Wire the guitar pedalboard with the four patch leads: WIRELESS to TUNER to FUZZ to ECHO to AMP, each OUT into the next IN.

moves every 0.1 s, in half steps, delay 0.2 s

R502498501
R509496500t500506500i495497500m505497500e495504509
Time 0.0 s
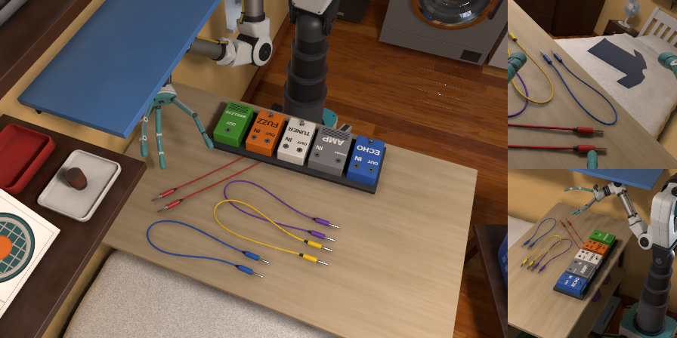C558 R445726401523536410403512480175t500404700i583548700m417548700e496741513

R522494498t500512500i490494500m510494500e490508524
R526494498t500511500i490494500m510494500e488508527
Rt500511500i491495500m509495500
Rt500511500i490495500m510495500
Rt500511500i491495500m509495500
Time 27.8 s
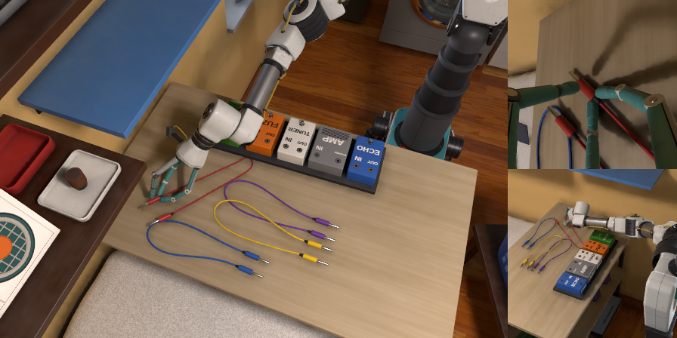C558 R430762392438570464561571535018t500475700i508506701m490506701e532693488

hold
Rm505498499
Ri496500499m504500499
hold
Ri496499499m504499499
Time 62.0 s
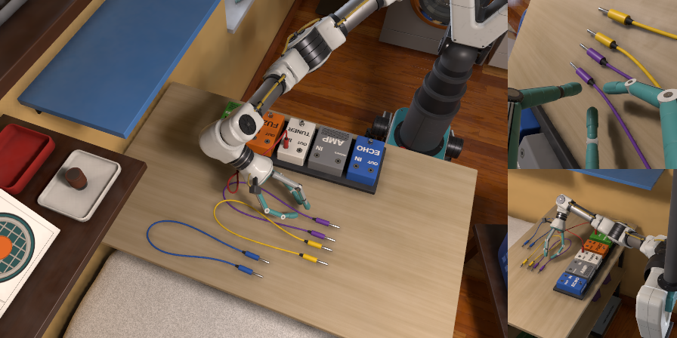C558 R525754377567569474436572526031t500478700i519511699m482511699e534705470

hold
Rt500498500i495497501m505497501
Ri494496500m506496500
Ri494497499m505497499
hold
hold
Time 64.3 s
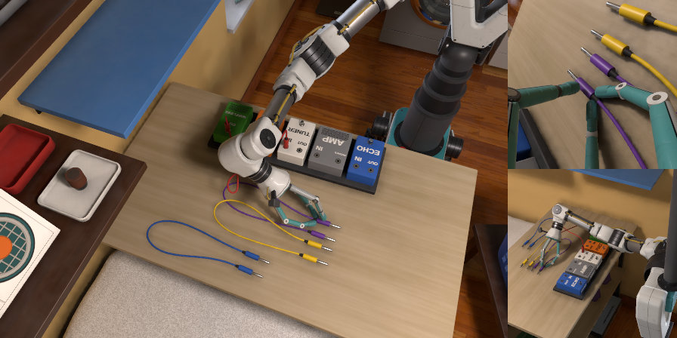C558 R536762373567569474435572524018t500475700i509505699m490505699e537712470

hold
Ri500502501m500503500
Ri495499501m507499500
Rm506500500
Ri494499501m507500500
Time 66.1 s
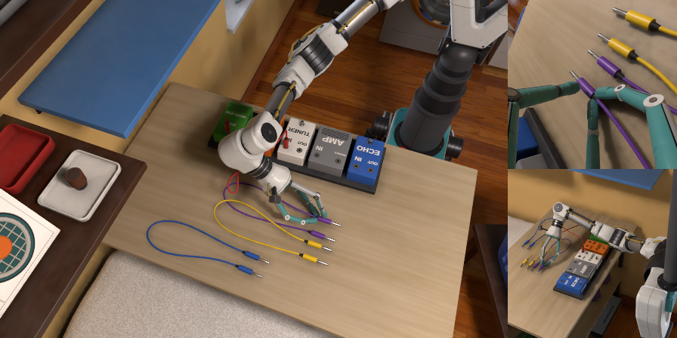C558 R536757373566570473433571522017t500475700i508506701m492506701e536712472

R490414553446456535500
R491422561445454536500
R490430567446454537500
R490436571447454540500
R489446573449452541500
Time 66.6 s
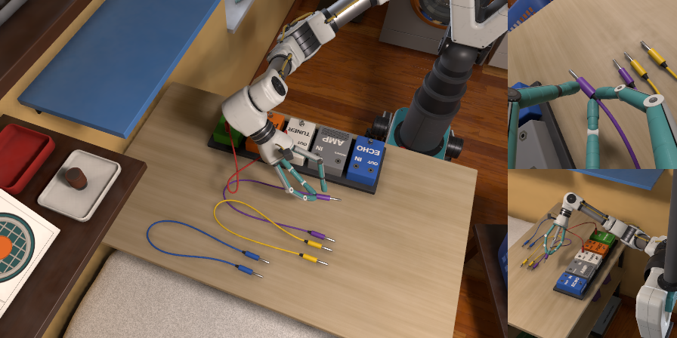C558 R533739382559573465419555479017t500475700i508507701m492506701e528712488

R489454573450452544500
R492464568452452545500
R492472563453452547500
R494478558456452549500
R494484554458452550500
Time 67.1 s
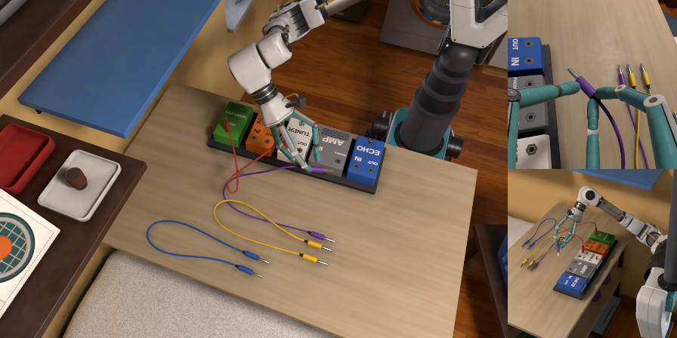C558 R530729396549575455423514438017t500475700i508507701m492506701e524711508

R499488549460450551500
R499490545461450552500
R501492541462450555500
R500494538464450556500
R503496538466450557500
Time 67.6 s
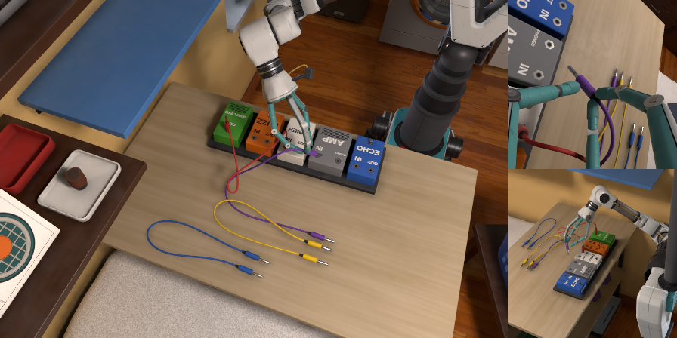C558 R528726406539576447452467418017t500475700i507507701m491506701e523710525

R503498538468452558500
R505502539470454557500
R505506543472458553500e532538551
R505512546481468540500
R507518547489480526500
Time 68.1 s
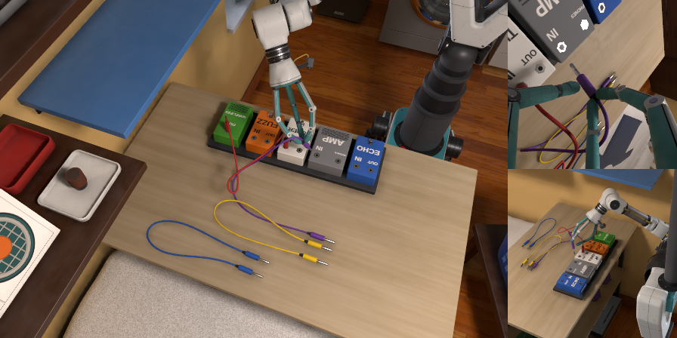C558 R527726413527575440501437422017t500475700i507508701m491505701e526712538

R505512534495490513500
R506508519
R503500506
hold
hold
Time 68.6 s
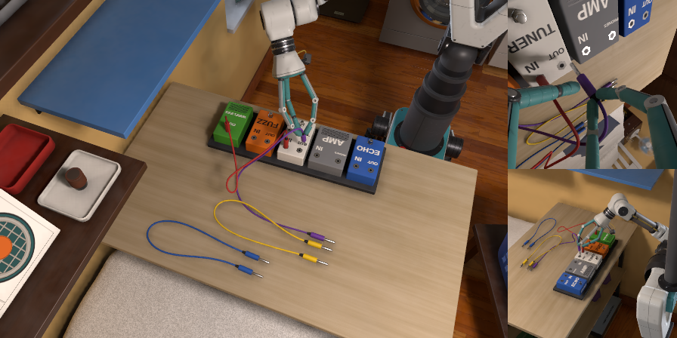C558 R527729421523574437525433430017t500475700i507508701m491505701e532718545

hold
R496502498
R491508495
R486512493
R485512490
R490508493
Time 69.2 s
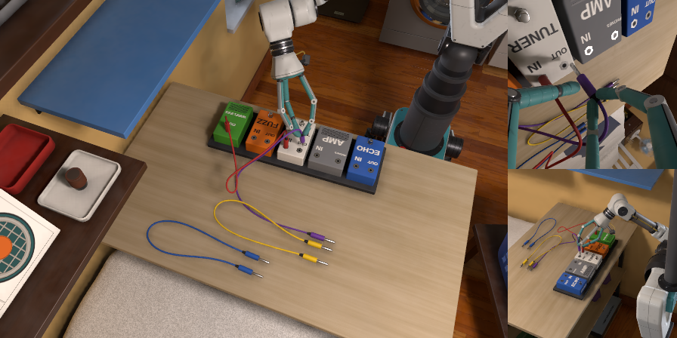C558 R526730420523574437525433430017t500475700i507508701m491505701e531718545

hold
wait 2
R504498502
R504500505
R504504505
R505510503
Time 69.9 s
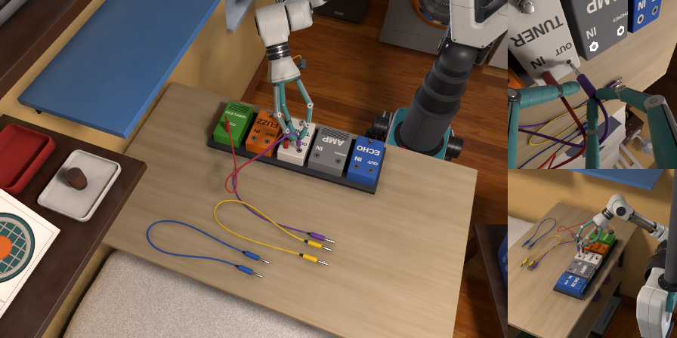C558 R524732419523574437525433430017t500475700i507508701m491505701e531718544

R505512503
R508512506
hold
hold
hold
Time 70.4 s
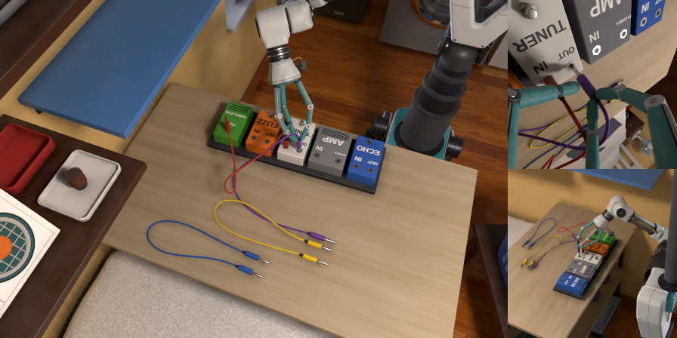C558 R525734420523574437525433430017t500475700i507508701m491505701e532720545

hold
hold
hold
R504498505
R506498505
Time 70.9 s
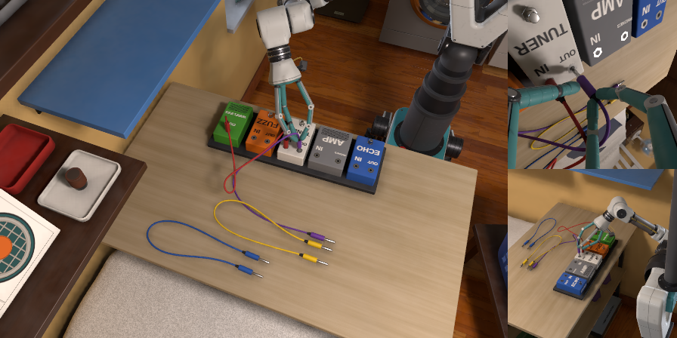C558 R525734420523574437525433430017t500475700i507508701m491505701e533720546

R510498507
R510498507
R509498509
R509498509i491499497m504497498
Ri491500497m506496497
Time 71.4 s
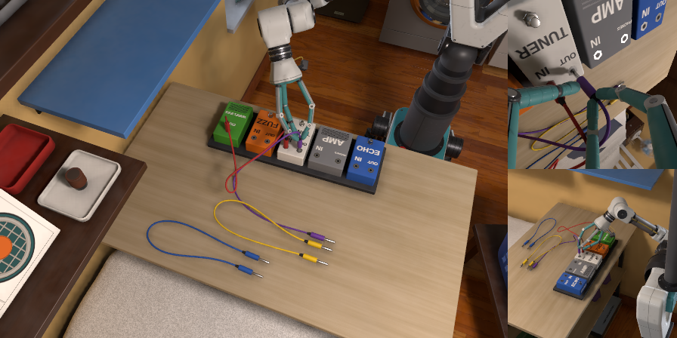C558 R526735421523574437525433430017t500475700i507508701m491505701e534721546

Ri491501497m508495497
Rm510496496
Ri491502497m511498496
Rm512499496
hold
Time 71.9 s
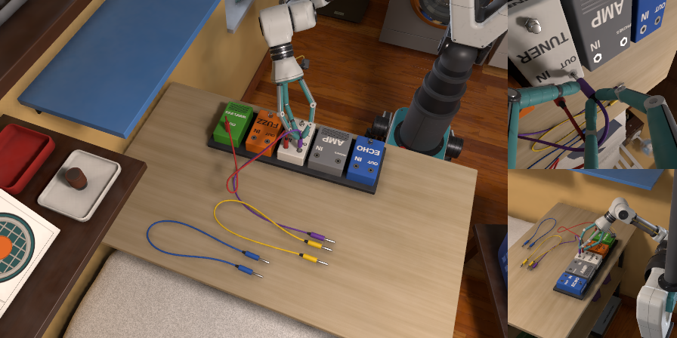C558 R526735422522574437525433430017t500475700i506508701m491503700e534721547

hold
hold
R504500500
R504504500
R505514503
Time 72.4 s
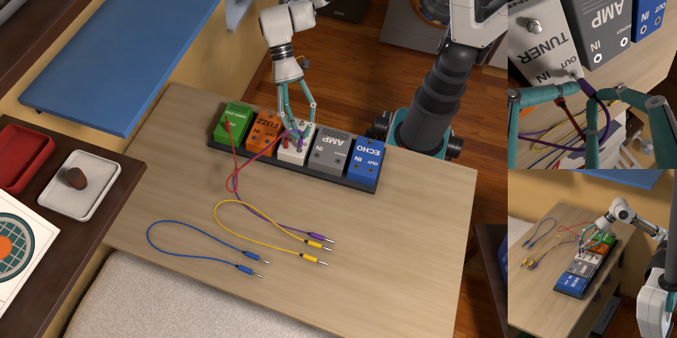C558 R526735422522574437525433430017t500475700i507509701m492504700e534721547

R503524504
R502530505
R501536507
R501536507i490499497m511494496
R502540510m511492496
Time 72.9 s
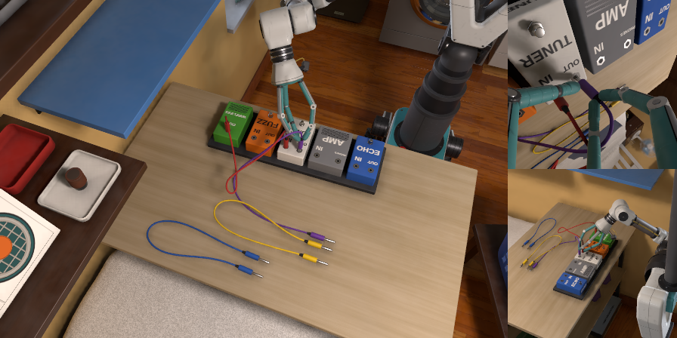C558 R526738423522574436525433430020t500475700i507512701m492507700e536723548

R503538508i491494497m510488496
R503532504i490495497m511490497
R505512498m507494498
R508496493
R508486489
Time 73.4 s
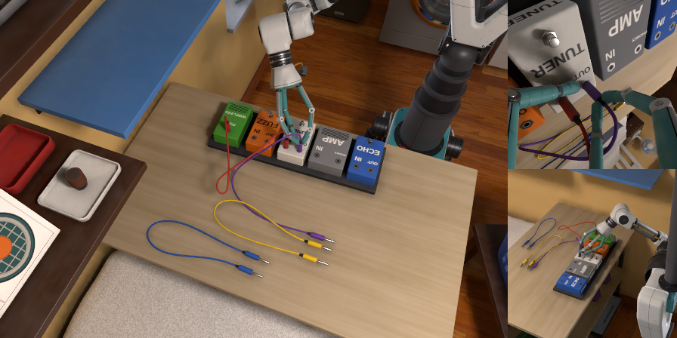C558 R526742424522573436525432431026t500475700i508517701m492512700e539726550

R508480489
hold
Ri491501497m507500498
R505490498i491504498m507502499
R504492500m507501499
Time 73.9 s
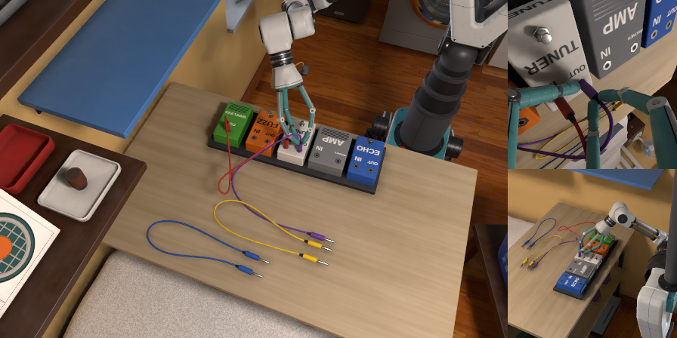C558 R526741422522574437525433430019t500475700i507511701m491506700e536724548

Rm507501499
Ri495498498m505502499
Ri497498498
hold
R503488508t500504500i516496498m489508499
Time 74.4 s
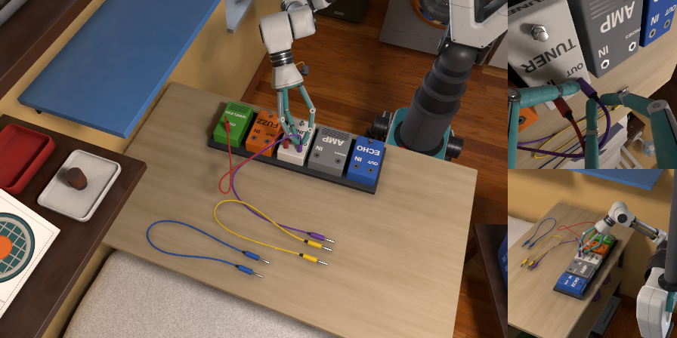C558 R527740422522574437525433430021t500475700i503516701m491504700e536723548

R498474521t500503500i519496498m486510499
R499450531501502498500i518496499m487508499
R502420530504506493500i504499500m497501500
R510406516510516481500i498500501
R512408495519530467500i496501501m503498501
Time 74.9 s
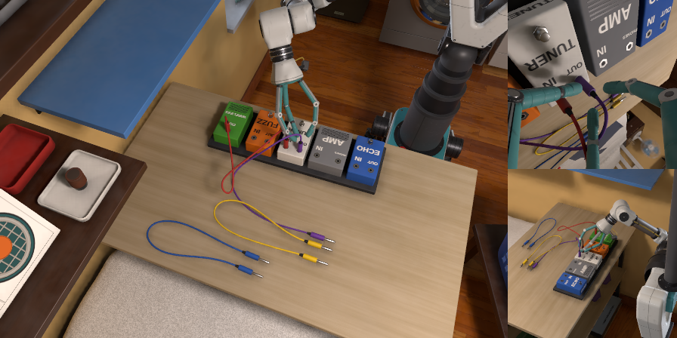C558 R526737425522574437525433430034t500479700i522511699m479513699e536723549

R511426479527542453500
R507440470532550447500m501499500
R503450463533552445500
R502456458535554446500e453408460
R502460454535552451500e457402462
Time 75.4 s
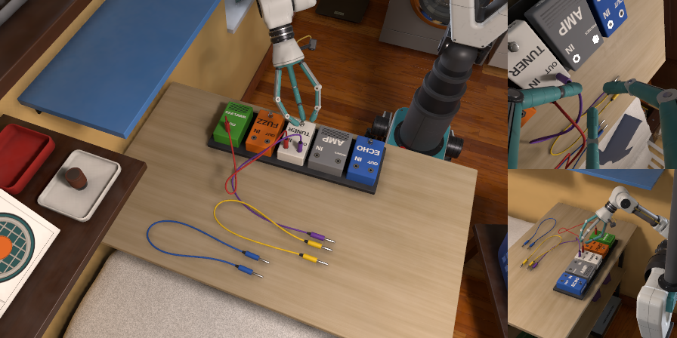C558 R528720424527577442493441419031t500479700i519511700m481511700e526709545

R497466453532550456500e465410459
R495472454530546459500e476450447
R491474448530548459500e486498418
R492476437536550458500
R492478426540554458500
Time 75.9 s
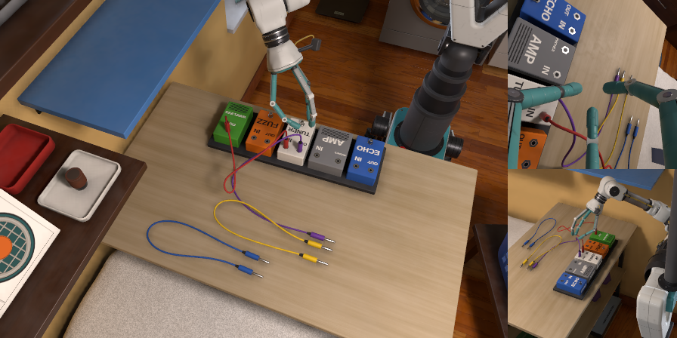C558 R528713415534579450447472420031t500479700i519511700m481511700e518690535

R490482420542556459500
R489488417544556460500
R488496415546556461500
R486506411546558463500
R487518409548558464500
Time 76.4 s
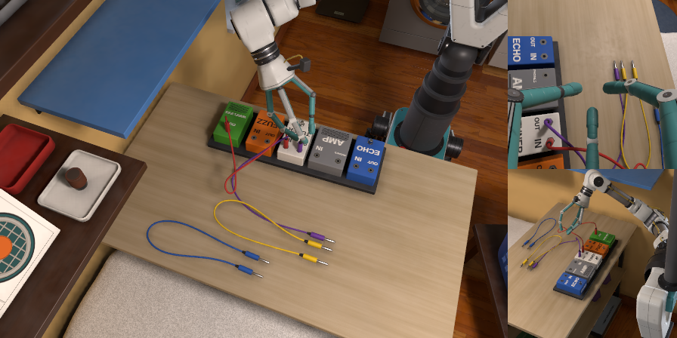C558 R526710401542580458418513444031t500479700i519511700m481511700e517695510

R487532412547558466500
R488546415548556469500
R491566418547556471500
R492584426547552475500
R496604435541546478500
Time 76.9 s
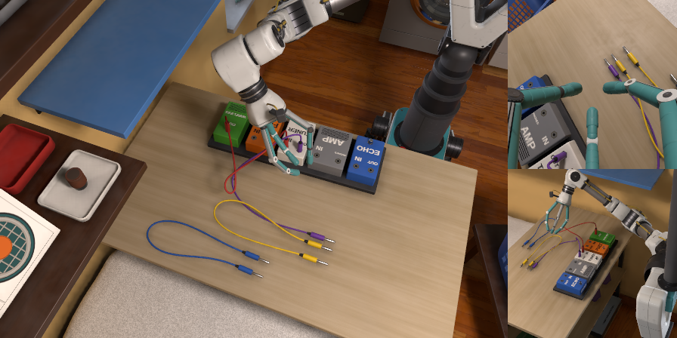C558 R522715383549581468413549490031t500479700i519511700m481511700e523692484

R498618447532536485500
R503626461521524491500
R506626476511514497500
R507610486
R507588495
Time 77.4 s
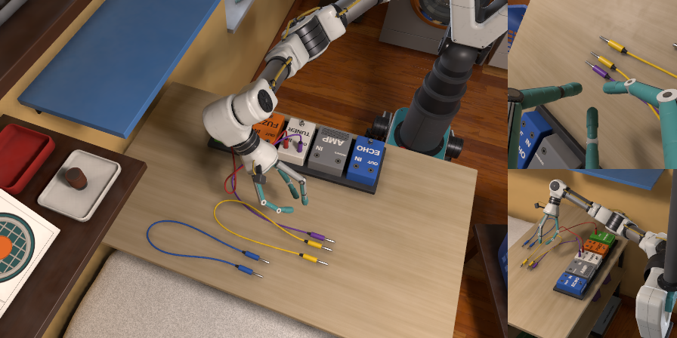C558 R521736370554581475425559530031t500479700i519511700m481511700e532692465

R505554498
hold
hold
hold
hold
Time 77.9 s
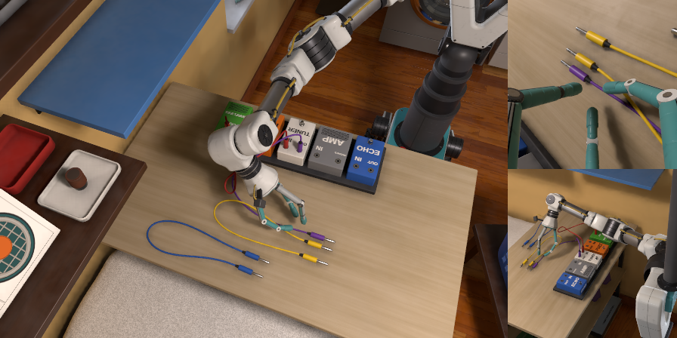C558 R522754368553581475427559534031t500479700i519511700m481511700e536698463

Rt500497500i495497501m505497501
hold
Ri494497500m505497500
Ri494497499m506497499
hold
hold
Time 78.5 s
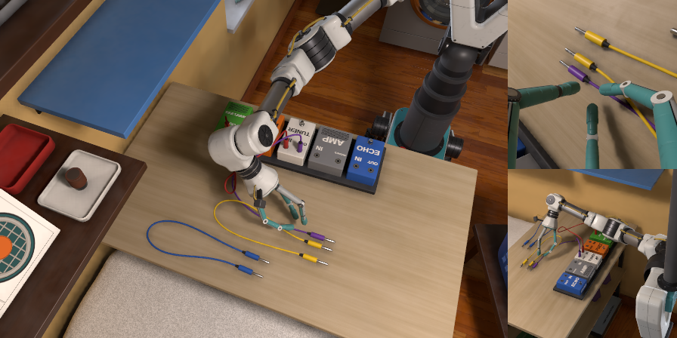C558 R522754367553581475426559534025t500476700i514508701m486508700e536698463

hold
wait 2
R514500496500498500500
R525504491500496500500
R540514480500492500500
R549522476500490500500
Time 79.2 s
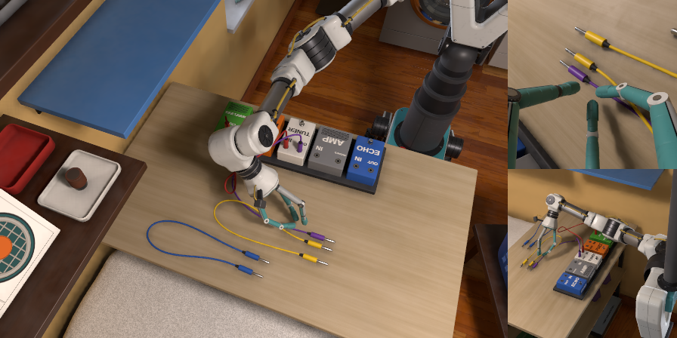C558 R522754367553581475426559533019t500476700i510506700m491506700e536698463

R545526479500490500500
R535524485502492501500
R523522494
R517518498
R512516502
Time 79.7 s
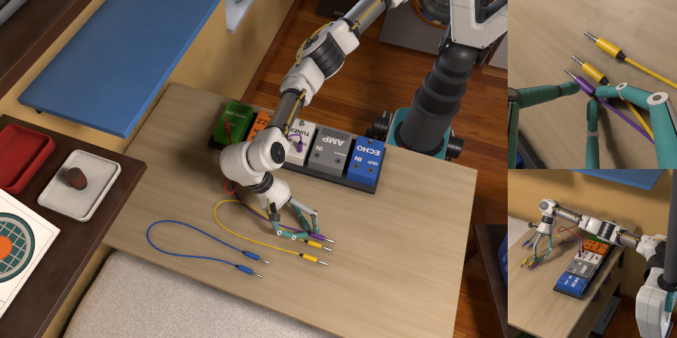C558 R530759363555581479424559529019t500476700i510506700m491506700e541698457

R512510502
hold
R509500500
hold
hold
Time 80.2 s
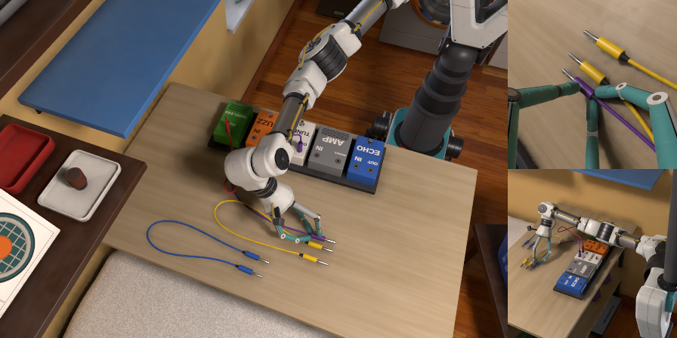C558 R532762362555581480424558529018t500476700i509505699m491505699e542699456

hold
Ri496498501m504499501
Rm505499501
Ri496499501m505500501
Ri493499499m508500499
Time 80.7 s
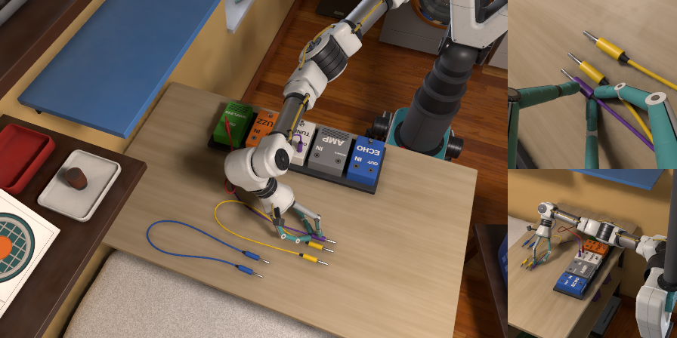C558 R531762362555581480424558529016t500476700i508504700m491504700e542699455

Ri491499498m510500498
Ri489500497m511501497
Ri489502497m512502497
Ri489503497
Ri490503497
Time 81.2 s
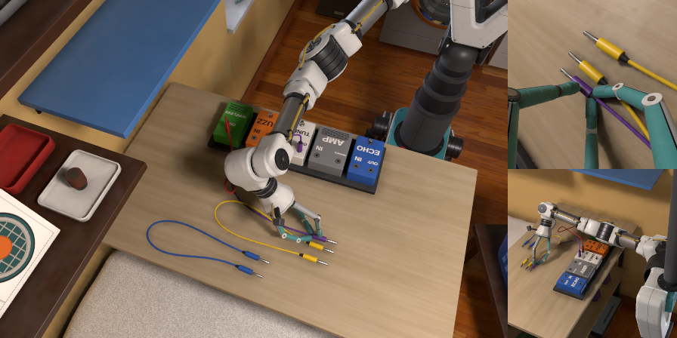C558 R532762362555581480424559529015t500476700i508503701m492503701e542699455

hold
hold
hold
R503480506
R503456508497500501500e481492515
R495420518492496507500e462494543
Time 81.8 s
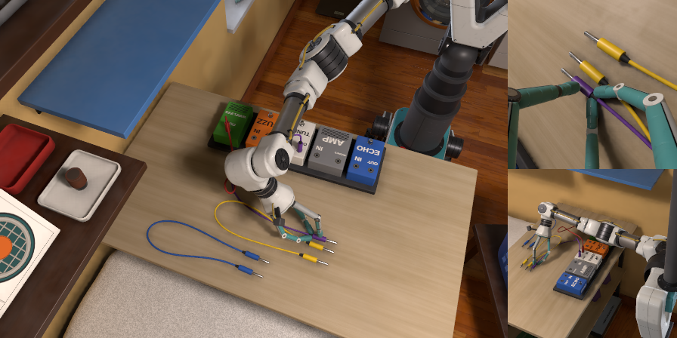C558 R532762362555581480424559529015t500476700i508504701m492504701e542699455

R488394532484490514500
R480382546473480526500
R476382559465472536500
R471386568462466543500
R467390575462464546500
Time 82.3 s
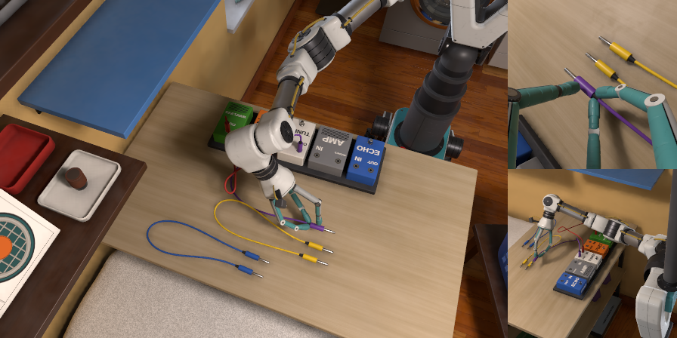C558 R529748366550583476419555521017t500476700i509506701m493507701e534699466

R462398582466464548500
R457404586468464549500
R454412591471462550500
R453418595472462553500
R452428599476462555500e466458629
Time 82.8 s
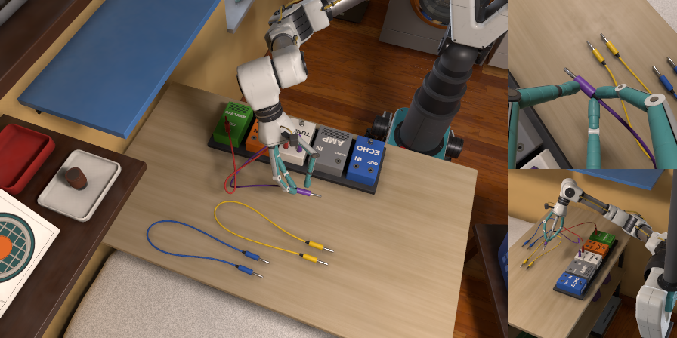C558 R520726380528588463404525488017t500476700i509506701m493507701e522698489

R452436604478462559500
R451448606482462560500
R453462606485462562500
R456480601490464562500
R461494595492464563500
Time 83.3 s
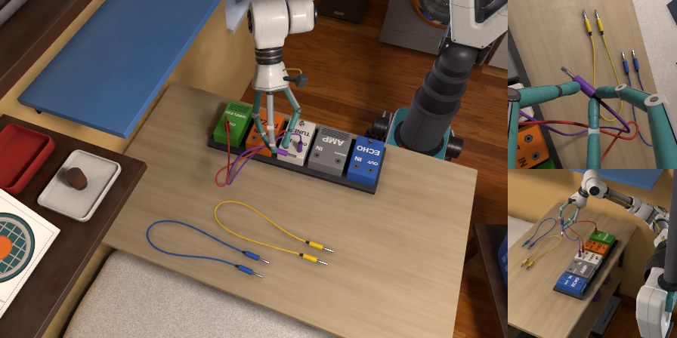C558 R507712400504587451410482461017t500476700i509507701m493507701e515689517

R468514587495464565500e537326662
R473532585499464567500
R483560579501468562500
R489584573503474551500
R500590556501482532500
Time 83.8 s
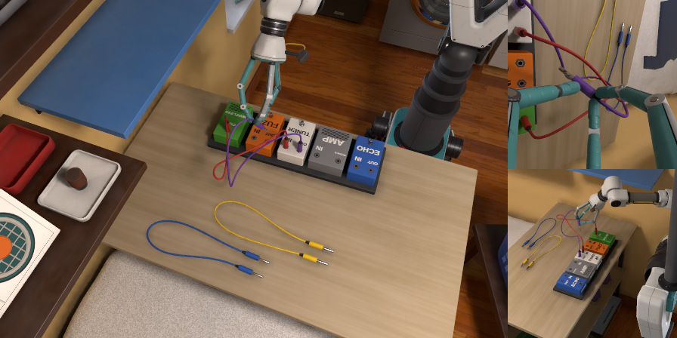C558 R497712419477579444441443443017t500476700i509507701m493507701e520661551

R505580539501490516500
R507554522
R504528509
hold
hold
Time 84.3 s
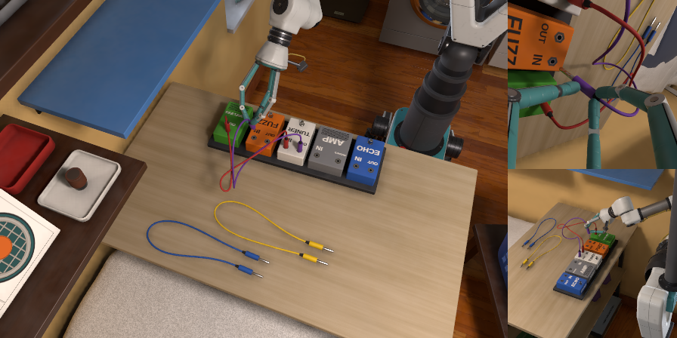C558 R495727429466573441463432437017t500476700i509507701m493507701e526648560

hold
hold
R502510505489502508500
R503522508482502513500
R506522510483500511500
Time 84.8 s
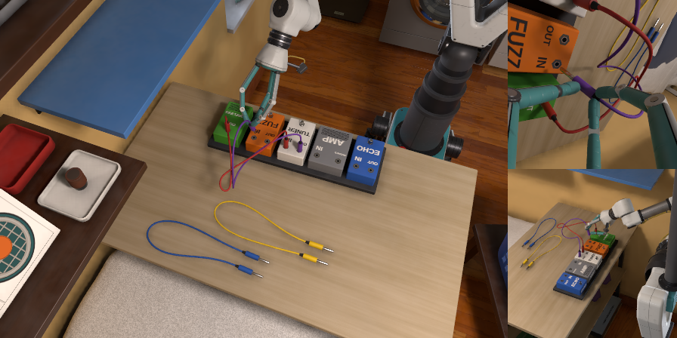C558 R495729430466573441463432437017t500476700i509507701m493507701e526648560

hold
hold
hold
hold
hold
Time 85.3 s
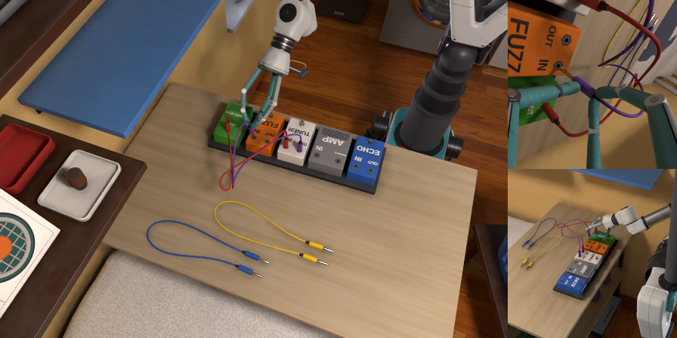C558 R494732430462566435467425443017t500476700i509507701m493507701e526651562

hold
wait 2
R501498498
R499500497
R499506497
R501512498
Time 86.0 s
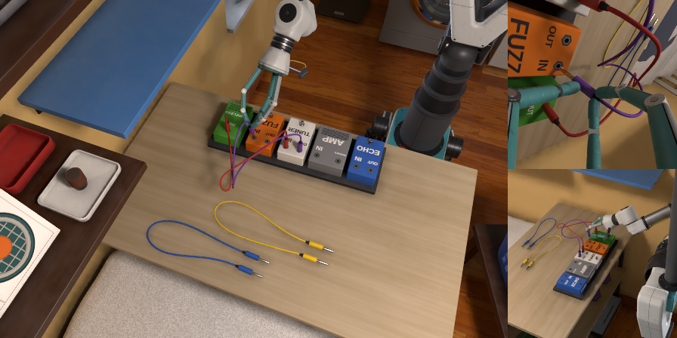C558 R494732430462566435467425443017t500476700i509507701m493507701e527651562

R506512505
R510510507
R509506509
hold
hold
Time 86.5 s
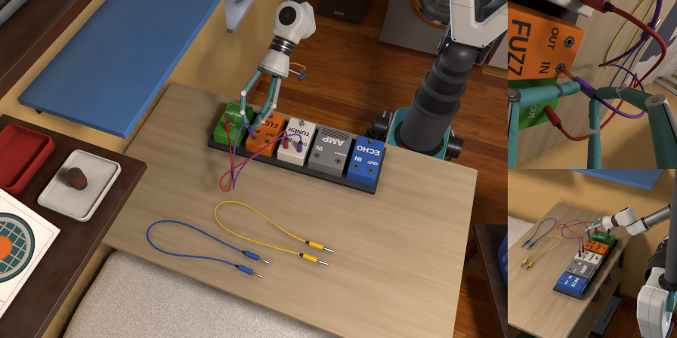C558 R494734431462566435467425443018t500476700i509508701m493507702e526652562

hold
hold
R503494504503500499500
R506494505506500497500
R507492508510500494500
